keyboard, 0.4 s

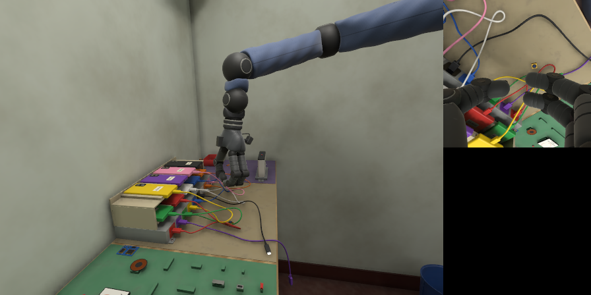R 2 277 662, -15 99 -6, 50 3 -87, 19, tips 0 -22 159, 15 20 160, -15 20 160. Base. Camera 1200, -1 23 97, 100 5 0

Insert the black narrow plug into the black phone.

> d45 f22 s86 q29 l1 x1
